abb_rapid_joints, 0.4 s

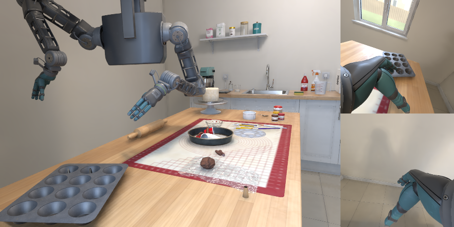R joints -32 139 -5 142 -100 71 24, 280 -435 262, 23 -18 -96, -62 -79 0, 96, tips 15 -12 123, 21 106 124, 4 106 125, -13 107 122. L joints -23 16 -11 133 34 -53 37, 384 74 206, 3 -75 -66, -100 -7 3, 96, tips 15 12 123, 21 -106 124, 4 -106 125, -13 -107 122. Torso joints 585. Camera 1354 352 387, -97 -12 -19, -12 99 -4
T_ROB_R: MoveAbsJ [-32.1,139.0,-4.9,141.9,-99.8,71.0,24.4], vmax, fine, tool0;
T_ROB_R: g_MoveTo 96.0;
T_ROB_R: Set_thumb [14.9,-12.0,123.1];
T_ROB_R: Set_index [21.1,105.6,124.2];
T_ROB_R: Set_middle [3.9,106.3,125.3];
T_ROB_R: Set_ring [-12.6,106.7,121.6];
T_ROB_L: MoveAbsJ [-23.1,16.4,-11.0,132.5,33.6,-53.4,37.4], vmax, fine, tool0;
T_ROB_L: g_MoveTo 96.0;
T_ROB_L: Set_thumb [15.0,12.0,123.1];
T_ROB_L: Set_index [21.1,-105.6,124.2];
T_ROB_L: Set_middle [4.0,-106.2,125.3];
T_ROB_L: Set_ring [-12.6,-106.9,121.5];
Set_torso [585.1];

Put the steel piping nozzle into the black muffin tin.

T_ROB_R: MoveAbsJ [-30.4,139.2,-5.3,142.4,-99.0,71.2,23.5], vmax, fine, tool0;
T_ROB_L: MoveAbsJ [-22.8,16.3,-10.8,133.3,33.4,-54.4,38.0], vmax, fine, tool0;
Set_torso [542.2];
